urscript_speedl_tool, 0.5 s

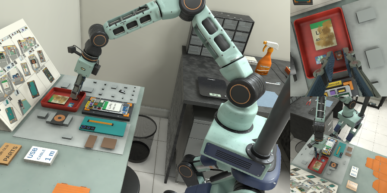R -231 583 874, -34 94 5, 13 0 99, 24. Base. Camera 1444, 6 55 83, 99 -11 0

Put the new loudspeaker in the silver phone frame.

speedl(in_tool([-0.098, 0.081, -0.090, -0.08, 0.01, 0.21]), a=5)
rq_move(211)
set_base([0.000, 0.000, 0.000])
